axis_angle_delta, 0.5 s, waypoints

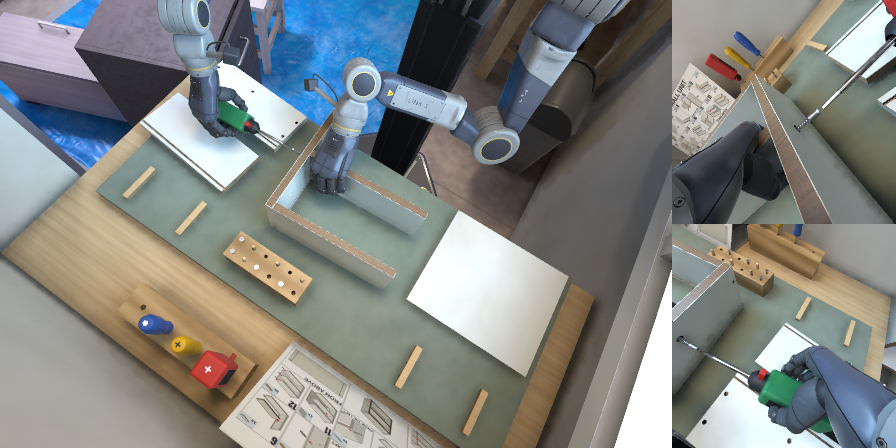R 414 -247 108, -42 27 -87, 91 8 -42, 36, tips 15 18 124, 21 69 125, 4 69 126, -13 69 122, -28 68 109. L 400 -5 70, -2 16 -99, -100 0 2, 10, tips 8 -34 123, 21 -59 125, 6 -58 125, -13 -57 122, -27 -57 109. Base. Camera 751 179 840, -33 -14 -93, -55 83 7

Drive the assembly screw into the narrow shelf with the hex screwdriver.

right position: 0.1 0.2 0.1; rotation: -0.91 0.38 0.15 0.1; gripper: 2.2; thumb: -0.1 3.0 -0.8; index: 0.0 -1.6 -0.4; middle: 0.0 -0.8 -0.3; ring: 0.1 -0.6 -0.2; little: 0.1 -0.3 -0.1
left position: -0.1 0.0 -0.2; rotation: 0.47 0.49 -0.74 0.4; gripper: 0.0; thumb: 1.0 -4.7 -2.9; index: -0.1 2.8 -1.4; middle: -0.1 1.3 -0.6; ring: 0.1 0.6 -0.2; little: 0.1 0.1 0.0
base: 0.0 0.0 0.0
